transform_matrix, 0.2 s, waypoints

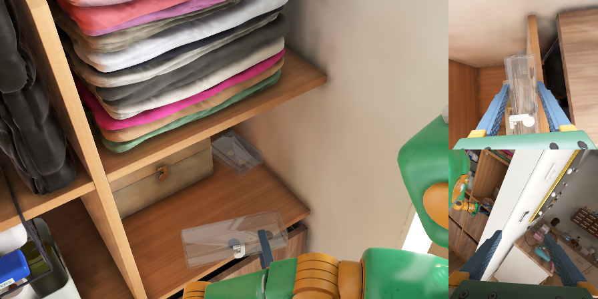R 289 -293 1292, 39 90 -18, 87 -29 40, 80. L 307 296 1026, 93 36 -1, -1 0 -100, 51. Camera -284 208 1891, 70 19 -69, 22 -98 -5
right matrix: -0.312 0.866 0.390 0.289 0.313 -0.293 0.903 -0.293 0.897 0.404 -0.180 1.292; gripper: 0.080
left matrix: 0.361 -0.013 0.932 0.307 -0.932 0.004 0.361 0.296 -0.008 -1.000 -0.011 1.026; gripper: 0.051

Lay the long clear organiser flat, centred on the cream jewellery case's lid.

right matrix: -0.312 0.866 0.390 0.290 0.314 -0.293 0.903 -0.292 0.897 0.404 -0.180 1.292
left matrix: 0.361 -0.015 0.932 0.307 -0.932 0.002 0.361 0.296 -0.007 -1.000 -0.014 1.041; gripper: 0.047
